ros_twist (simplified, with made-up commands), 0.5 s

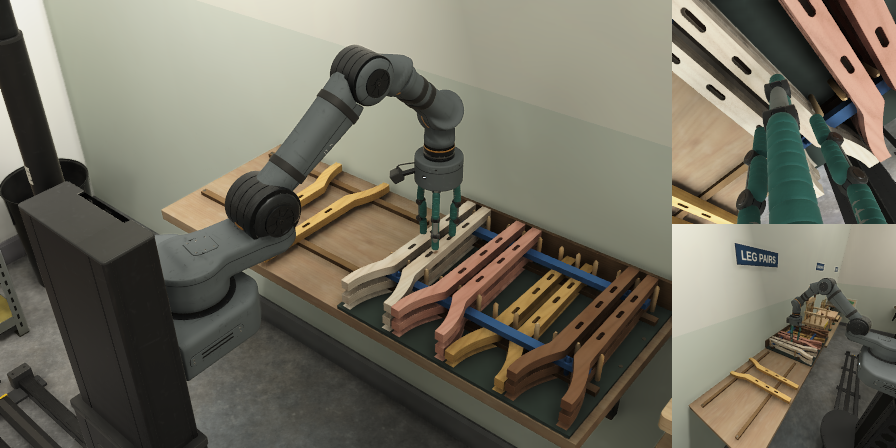R 627 -105 127, 0 0 -100, 2 -100 0, 57. Base. Camera -531 -949 1159, 58 58 -57, 68 -73 -5

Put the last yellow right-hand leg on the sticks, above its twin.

twist: {linear: {x: -0.006, y: 0.272, z: 0.000}, angular: {x: -0.01, y: -0.01, z: -0.03}}
gripper: {position: 0.057}
cmd_vel: {linear: {x: 0.000, y: 0.000}, angular: {z: 0.000}}
